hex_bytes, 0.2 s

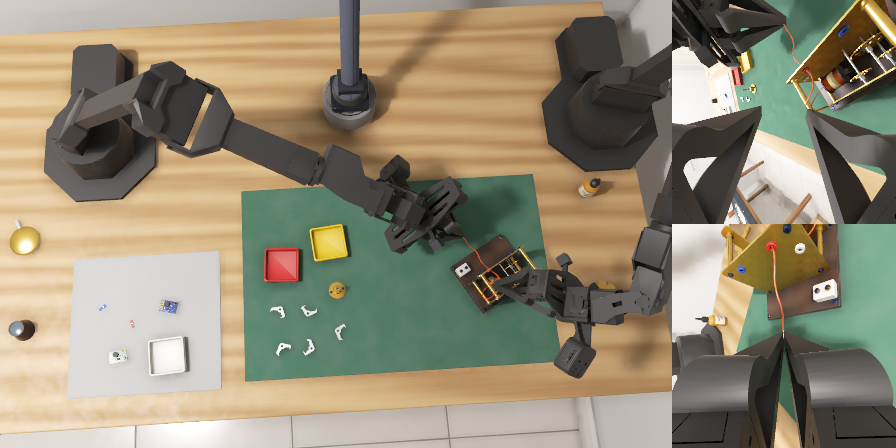R 203 1003 266, 71 70 -7, -65 61 -45, 0. L 262 946 155, -71 69 17, 67 73 -15, 41. Camera 1071, 0 96 27, 100 0 0

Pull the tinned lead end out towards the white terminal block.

78A8528077AC8077D6FEC90F7F274B75572663029A
